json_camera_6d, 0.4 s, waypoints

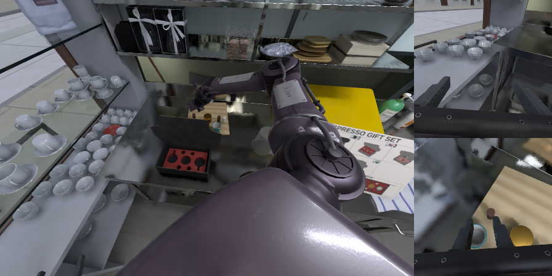R -82 -186 866, -34 9 94, 83 -44 34, 32. L -514 458 487, -36 -52 77, 93 -26 26, 110. Base. Head -42 52. Camera 1576, 0 -61 -79
{"right": {"position": [-0.082, -0.186, 0.866], "rotation": [-0.444, -0.892, -0.078, 0.828, -0.442, 0.345], "gripper": 0.032}, "left": {"position": [-0.514, 0.458, 0.487], "rotation": [-0.069, -0.810, -0.582, 0.930, -0.263, 0.256], "gripper": 0.110}, "base": [0.000, 0.000, 0.000], "head": [-0.733, 0.908]}

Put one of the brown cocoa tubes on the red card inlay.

{"right": {"position": [-0.083, -0.172, 0.942], "rotation": [-0.407, -0.908, -0.102, 0.849, -0.417, 0.325], "gripper": 0.032}, "left": {"position": [-0.514, 0.458, 0.487], "rotation": [-0.068, -0.810, -0.583, 0.931, -0.262, 0.256], "gripper": 0.110}, "base": [0.000, 0.000, 0.000], "head": [-0.731, 0.908]}
